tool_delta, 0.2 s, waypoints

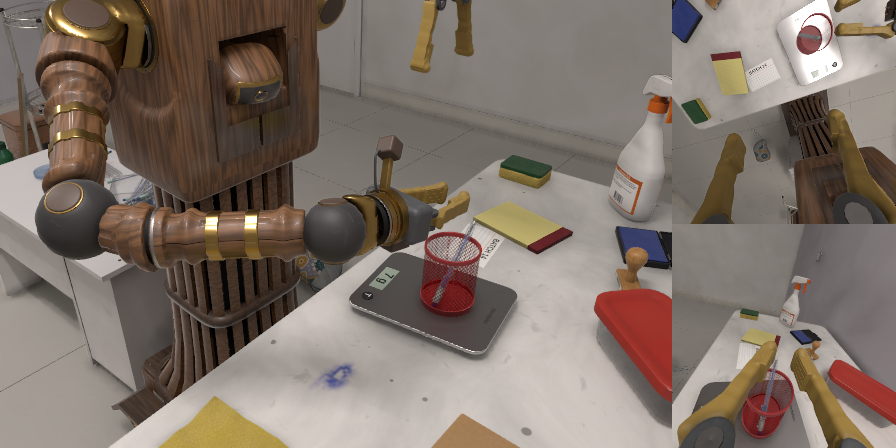R 152 387 707, 73 16 66, 67 0 -74, 20. L 160 246 891, 0 100 0, -68 0 -73, 100. Camera 591, 0 52 86, 100 0 0

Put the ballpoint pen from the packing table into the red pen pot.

R518500491500500501500 L500500501500500500500
